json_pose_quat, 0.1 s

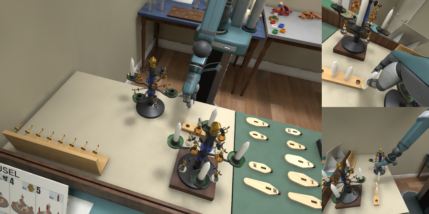R 612 73 147, 5 21 -98, 98 -18 2, 5, tips 15 32 124, 16 60 125, 6 44 64. Base. Camera 1245 190 785, -63 -26 -73, -45 89 8
{"arm": {"position": [0.612, 0.073, 0.147], "rotation": [0.062, -0.764, -0.636, -0.087], "gripper": 0.005, "thumb": [0.015, 0.032, 0.124], "index": [0.016, 0.060, 0.125], "middle": [0.006, 0.044, 0.064]}, "base": [0.000, 0.000, 0.000]}

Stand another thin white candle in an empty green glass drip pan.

{"arm": {"position": [0.583, 0.047, 0.182], "rotation": [0.054, -0.762, -0.642, -0.064], "gripper": 0.000, "thumb": [0.016, 0.042, 0.121], "index": [0.017, 0.049, 0.122]}}
